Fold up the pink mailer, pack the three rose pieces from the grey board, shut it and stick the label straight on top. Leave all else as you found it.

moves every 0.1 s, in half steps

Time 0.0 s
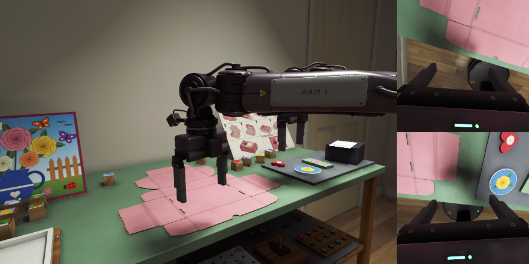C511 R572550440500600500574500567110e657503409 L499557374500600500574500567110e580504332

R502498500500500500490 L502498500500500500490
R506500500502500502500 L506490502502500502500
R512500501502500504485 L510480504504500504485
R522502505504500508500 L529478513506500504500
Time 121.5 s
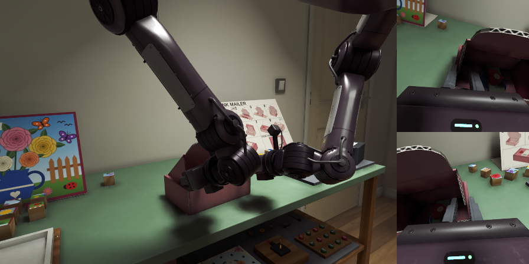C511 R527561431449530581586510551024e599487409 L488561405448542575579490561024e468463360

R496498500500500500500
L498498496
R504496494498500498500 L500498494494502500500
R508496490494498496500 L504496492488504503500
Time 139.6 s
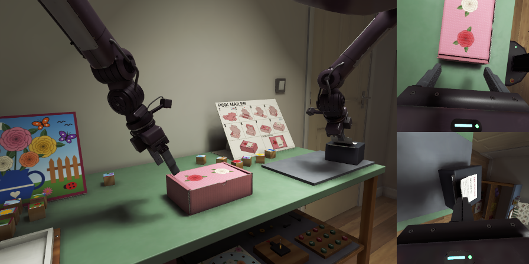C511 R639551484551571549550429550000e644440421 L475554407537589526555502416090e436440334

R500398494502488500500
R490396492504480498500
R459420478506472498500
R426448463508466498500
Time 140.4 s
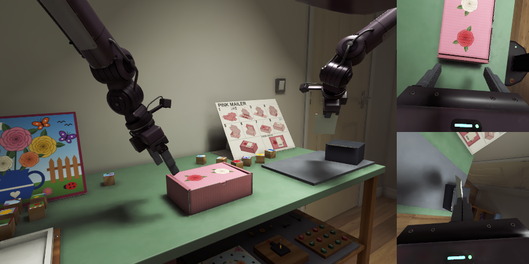C511 R616529472527565571524424560000e661433406 L475554407537589526555502417090e436440334

R432502461508466498500
R440500465510470498500
R445500471510472500500
R449502472510472502500e475526527
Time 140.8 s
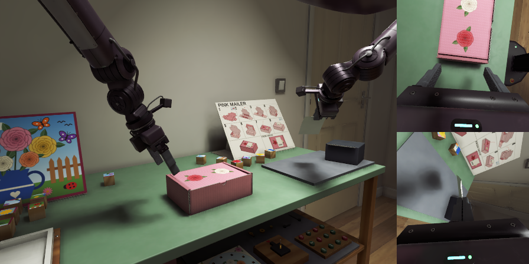C511 R602530465511560580509420559000e659435408 L475553407536589526555502417090e436440334

R445502471514472501500e465538532
R440502465518470503500e456552536
R436502463522468505500e451562532
R430502461524466505500e451570522
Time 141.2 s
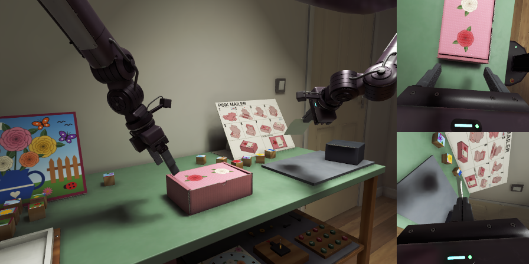C511 R589530458490550586498413550000e651445414 L475553407537589526555502417090e436440334

R416502454526462507500e454578508
R404504448528460507500e465582490
R401504446526462507500e477580473
R403506446522468505500e479572471
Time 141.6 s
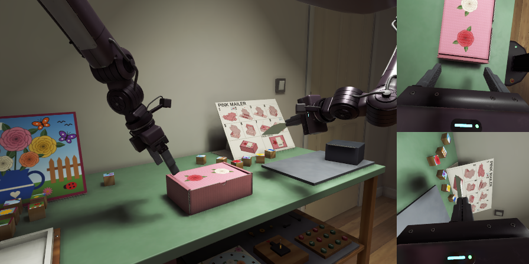C511 R569531448463531588491405530000e644462413 L475553407536589526555502417090e436440334

R403510446520472505500e475570469
R404516448514478503500e470570465
R406524450508486502500e464572456
R406526452e457576446
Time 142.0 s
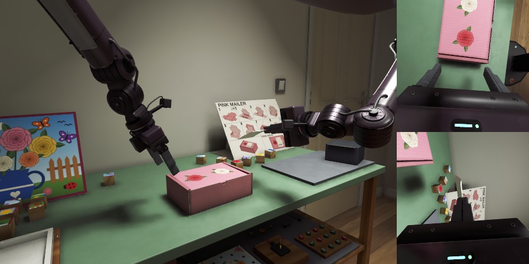C511 R548535438449521583489402518000e637479404 L475553407537589526555502417090e436440334

R408530452e451576436
R408530452e447570428
R408532452e440564421
R412534456e436556419
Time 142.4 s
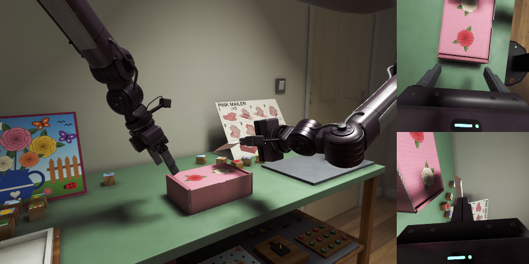C511 R527542428449521583489402517000e625494388 L475553407537589526555502417090e436440334

R420534460e431542435
R434530467
R455522478
R475512489
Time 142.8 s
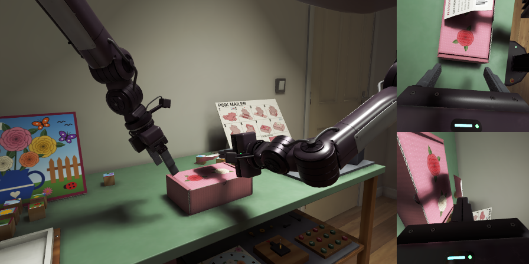C511 R512549421449521583489402517000e612501377 L474554406537589526555502417090e436440334

R492504494
hold
hold
hold
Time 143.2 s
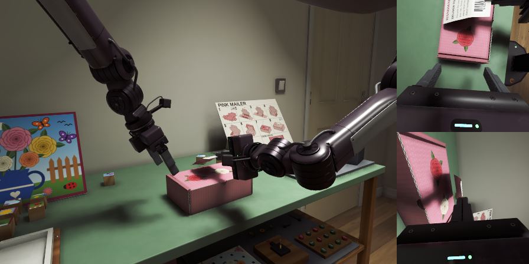C511 R511550420448521583489402518000e610502376 L475553407537589526555502417090e436440334

R502498500
hold
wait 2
R504504500 L502498498502500500484
R508512500 L504498500500500500468
